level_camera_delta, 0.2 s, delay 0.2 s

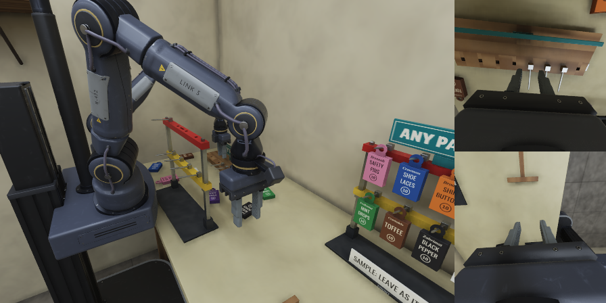R 38 335 433, 0 100 0, -85 0 -53, 40. L -35 472 1109, 2 100 1, 49 0 -87, 34. Base. Camera 559, -1 38 92, 100 2 0

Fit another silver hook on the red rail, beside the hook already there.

R500500500 L500518499500500500500 B500500500
